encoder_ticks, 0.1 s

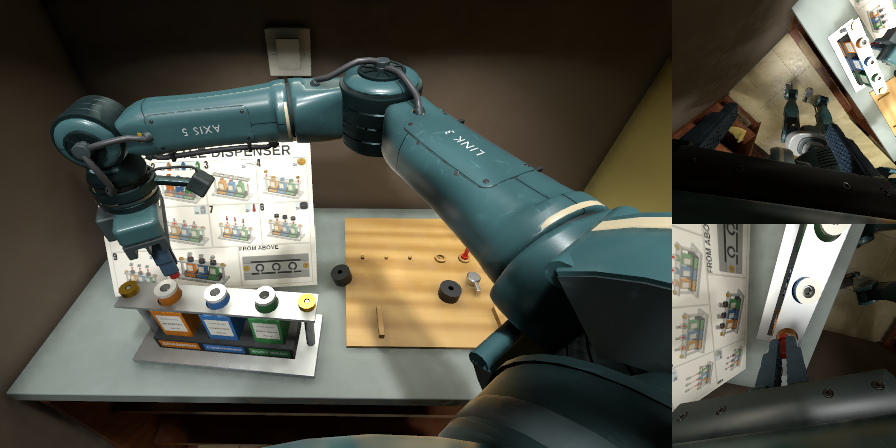R joints 95 14 -95 80 -85 88 -16, 499 -24 195, 1 -1 -100, -99 15 -1, 8. L joints -10 141 48 90 -36 110 -142, 331 254 542, 0 0 -100, 0 -100 0, 110. Torso joints 464. Base. Head -35 41. Camera 98 -48 550, 61 -43 -66, -58 -82 0
3130,2212,971,2958,1080,3046,1868,8,1934,3647,2596,3077,1642,3301,434,110,464,0,0,2048,1648,2518

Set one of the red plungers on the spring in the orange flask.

3119,2196,970,2941,1071,3037,1867,7,1934,3647,2596,3078,1642,3300,435,110,464,0,0,2048,1649,2517
